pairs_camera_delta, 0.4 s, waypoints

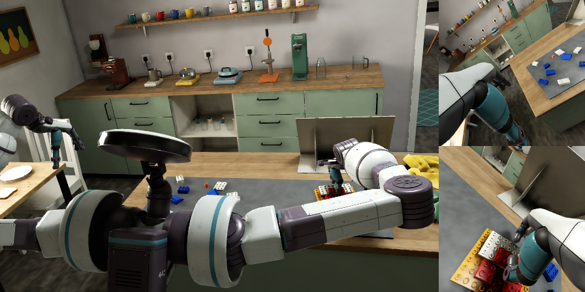R 485 170 1658, 14 89 43, 4 -43 90, 18, tips 23 32 131, 25 87 135, 9 54 93. L -549 33 1442, 13 89 43, -28 45 -85, 119, tips 21 14 152, 30 -130 154, 6 -130 154. Base. Camera 962, -13 -90 -42

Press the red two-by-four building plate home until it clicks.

R: position x=+3 y=+9 z=+6 rotation rx=+0.4 ry=-0.1 rz=+0.2 grip=+3 thumb thumb_x=+4 thumb_y=-4 thumb_z=+6 index index_x=+0 index_y=+0 index_z=+0 middle middle_x=+0 middle_y=+0 middle_z=+0 | L: position x=+3 y=-2 z=+4 rotation rx=-0.2 ry=+0.0 rz=+0.1 index index_x=+0 index_y=+0 index_z=+0 middle middle_x=+0 middle_y=+0 middle_z=+0 | base forward=+0 left=+0 turn_left=+0.0
